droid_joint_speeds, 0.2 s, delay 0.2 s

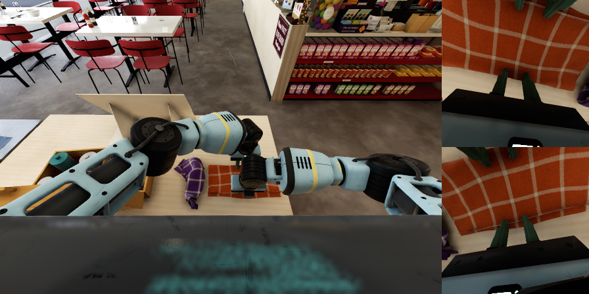R joints 70 29 -95 110 50 -81 86, 360 -92 25, 14 0 -99, -1 -100 0, 30. L joints 87 -15 -115 44 -83 66 60, 474 -94 26, -2 0 -100, 1 100 0, 30. Torso joints 505. Base. Head 0 52. Camera 106 0 624, 62 0 -78, 0 -100 0

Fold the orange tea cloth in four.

[-0.03, 0.00, -0.01, -0.03, -0.03, 0.03, -0.01, 0.73, -0.04, -0.02, -0.01, -0.06, -0.01, -0.02, -0.03, 0.73, 0.000, 0.000, 0.000, 0.00, 0.00, 0.00]
